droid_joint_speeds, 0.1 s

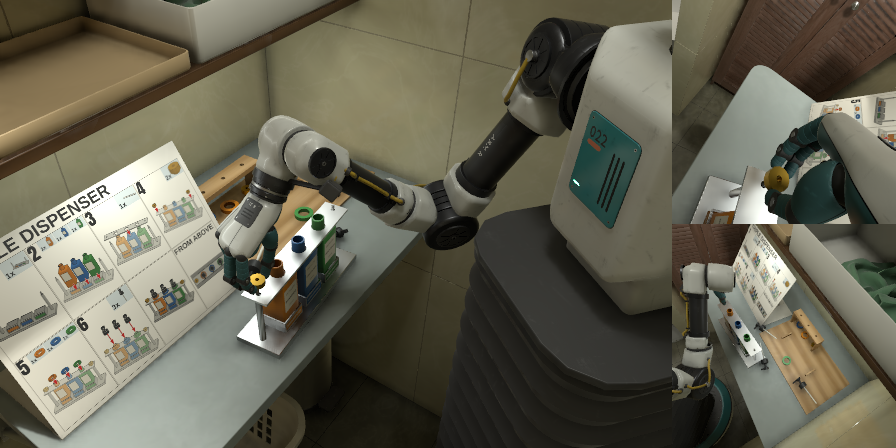R joints 13 15 121 33 -98 -18, 447 -229 159, -1 -3 -100, 83 56 -2, 18, tips 15 29 124, 24 63 125, 6 61 125, -10 43 56, -22 42 51. Torso joints 449. Base. Camera 496 440 808, -20 -75 -63, -97 26 0

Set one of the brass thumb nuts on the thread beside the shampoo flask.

[-0.05, 0.17, -0.01, 0.27, 0.14, 0.14, 0.96, 0.000, 0.000, 0.000, 0.000, 0.000, 0.000, 0.000, 0.000, 0.000, 0.000, 0.000, 0.000, 0.000, 0.000, 0.000, 0.000, 0.000, 0.000, 0.00]
